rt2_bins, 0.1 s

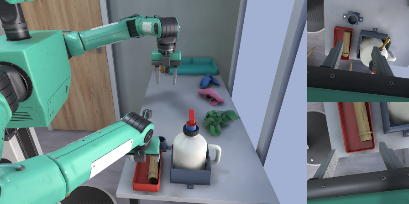R 475 -221 167, 5 44 -90, 99 -12 0, 80. L 569 32 341, -1 -1 -100, 99 -13 -1, 55. Base. Camera 506 -775 685, 1 88 -48, 100 -3 -3

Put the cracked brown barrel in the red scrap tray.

1 128 128 128 128 128 128 71 128 128 128 128 128 128 127 128 128 128
